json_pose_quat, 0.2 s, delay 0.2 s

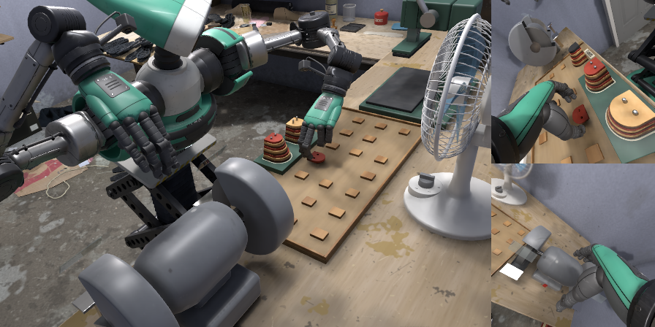R 421 -347 290, -1 0 -100, 100 0 -1, 96, tips 15 -12 123, 21 106 124, 4 106 125, -13 107 122, -28 104 102. L 456 107 53, -1 -2 -100, 1 100 -2, 59, tips 15 -10 124, 24 -83 125, 7 -84 125, -10 -40 66, -21 -40 59. Base. Camera 919 -663 637, -56 61 -57, 78 62 -11
{"right": {"position": [0.421, -0.347, 0.290], "rotation": [0.002, -0.707, -0.707, 0.002], "gripper": 0.096, "thumb": [0.015, -0.012, 0.123], "index": [0.021, 0.106, 0.124], "middle": [0.004, 0.106, 0.125], "ring": [-0.013, 0.107, 0.122], "little": [-0.028, 0.104, 0.102]}, "left": {"position": [0.456, 0.107, 0.053], "rotation": [0.006, -0.004, -1.000, 0.010], "gripper": 0.059, "thumb": [0.015, -0.010, 0.124], "index": [0.024, -0.083, 0.125], "middle": [0.007, -0.084, 0.125], "ring": [-0.010, -0.040, 0.066], "little": [-0.021, -0.040, 0.059]}, "base": [0.000, 0.000, 0.000]}

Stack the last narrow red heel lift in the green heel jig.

{"left": {"position": [0.456, 0.108, 0.042], "rotation": [0.005, -0.003, -1.000, 0.010], "gripper": 0.049, "thumb": [0.015, -0.015, 0.124], "index": [0.024, -0.077, 0.125], "middle": [0.007, -0.079, 0.125], "ring": [-0.010, -0.040, 0.065], "little": [-0.021, -0.040, 0.058]}}
